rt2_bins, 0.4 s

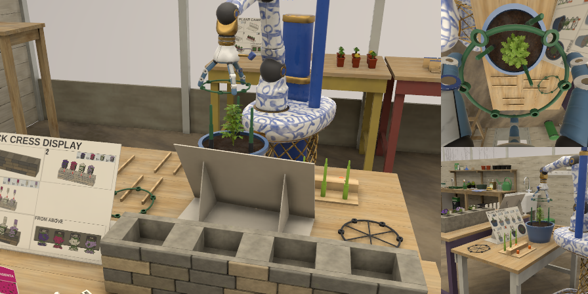R 461 28 360, 3 0 -100, 99 -15 3, 142, tips 0 -93 140, 81 47 139, -81 46 139. Base. Camera 1725 886 769, -76 -53 -39, -57 82 0

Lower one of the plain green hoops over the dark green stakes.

0 123 148 97 128 127 126 0 128 128 128 128 128 128 128 128 128 128 128 128
